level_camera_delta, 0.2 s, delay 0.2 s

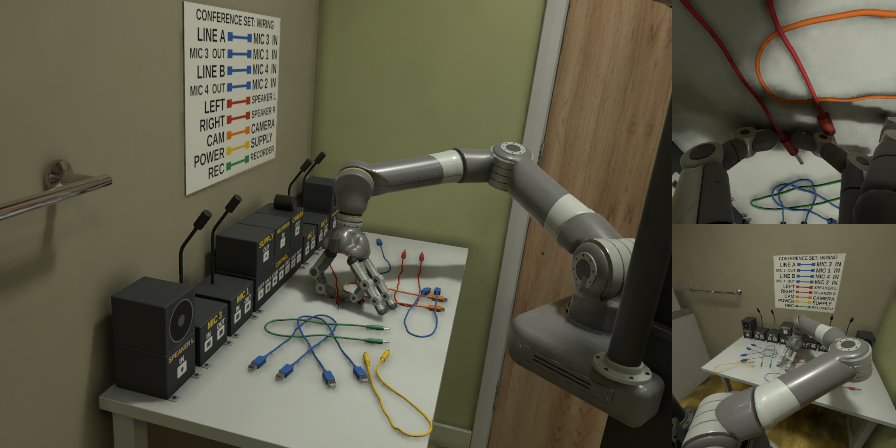R 45 570 1209, -7 98 -16, 87 -2 -48, 17, tips 0 -21 157, 30 125 157, 0 19 160, -30 124 157. Camera 574, 2 30 95, 100 -7 0

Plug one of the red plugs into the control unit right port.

R502502502500500500489t500504500i500499501m500493500r500501500
